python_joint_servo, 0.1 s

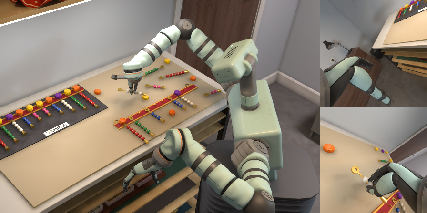R joints 136 58 -121 96 -119 121 -72, 547 -265 73, 1 -1 -100, -13 -99 1, 10, tips 13 28 104, 18 50 105, 3 51 106. L joints 137 111 -95 123 115 -98 87, 475 373 182, 0 0 -100, -96 -29 0, 81, tips 13 10 103, 18 -89 104, 3 -90 105. Torso joints 132. Base. Camera 485 1325 1227, -3 -79 -61, -100 -3 9
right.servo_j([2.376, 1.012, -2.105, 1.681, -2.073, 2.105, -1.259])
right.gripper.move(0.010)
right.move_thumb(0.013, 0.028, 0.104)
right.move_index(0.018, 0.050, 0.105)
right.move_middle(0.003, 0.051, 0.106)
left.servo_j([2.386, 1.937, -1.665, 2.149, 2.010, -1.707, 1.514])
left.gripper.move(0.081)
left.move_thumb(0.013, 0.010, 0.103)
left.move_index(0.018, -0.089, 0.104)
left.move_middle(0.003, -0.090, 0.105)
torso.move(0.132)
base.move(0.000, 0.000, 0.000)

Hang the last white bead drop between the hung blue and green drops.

right.servo_j([2.348, 0.912, -2.020, 1.669, -1.952, 2.253, -1.012])
right.gripper.move(0.000)
right.move_thumb(0.014, 0.043, 0.099)
right.move_index(0.018, 0.040, 0.102)
right.move_middle(0.003, 0.045, 0.103)
